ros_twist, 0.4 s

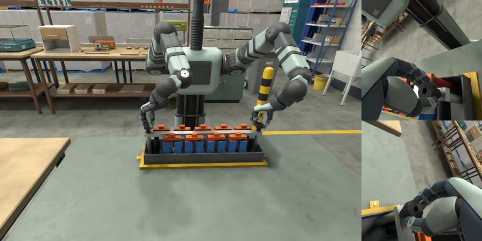R 456 -228 165, 1 -1 -100, -78 -63 0, 24, tips 13 21 104, 20 59 105, 5 57 105, -8 37 47. L 459 227 163, 1 -1 -100, 77 64 0, 24, tips 13 -20 104, 20 -56 105, 4 -58 105, -9 -36 47. Base. Camera 1181 -146 572, -88 6 -47, 6 100 2

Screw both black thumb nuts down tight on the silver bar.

right_twist: {linear: {x: 0.002, y: -0.001, z: 0.000}, angular: {x: 0.03, y: 0.00, z: -1.33}}
right_gripper: {position: 0.009}
right_thumb: {thumb_x: 0.000, thumb_y: 0.000, thumb_z: 0.000}
right_index: {index_x: 0.000, index_y: 0.000, index_z: 0.000}
right_middle: {middle_x: 0.000, middle_y: 0.000, middle_z: 0.000}
right_ring: {ring_x: 0.000, ring_y: 0.000, ring_z: 0.000}
left_twist: {linear: {x: 0.001, y: -0.003, z: 0.000}, angular: {x: 0.02, y: 0.00, z: -1.32}}
left_gripper: {position: 0.010}
left_thumb: {thumb_x: 0.000, thumb_y: 0.000, thumb_z: 0.000}
left_index: {index_x: 0.000, index_y: 0.000, index_z: 0.000}
left_middle: {middle_x: 0.000, middle_y: 0.000, middle_z: 0.000}
left_ring: {ring_x: 0.000, ring_y: 0.000, ring_z: 0.000}
cmd_vel: {linear: {x: 0.000, y: 0.000}, angular: {z: 0.000}}
